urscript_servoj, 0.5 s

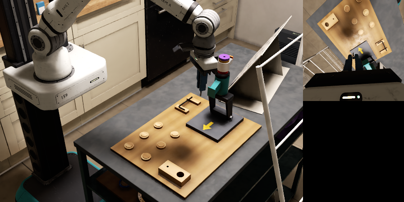R joints -17 38 78 0 64 -44, 657 181 258, -1 0 -100, -87 49 0, 9. Torso joints 568. Base. Camera 1266 -724 969, -55 60 -58, 74 67 -2
servoj([-0.2945, 0.6646, 1.3613, -0.0030, 1.1219, -0.7598])
rq_move(235)
set_torso([0.568])
set_base([0.000, 0.000, 0.0000])

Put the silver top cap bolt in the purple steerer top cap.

servoj([-0.4125, 0.6805, 1.1641, -0.0002, 1.3047, -1.2944])
rq_move(254)
set_base([0.000, 0.000, -0.0001])
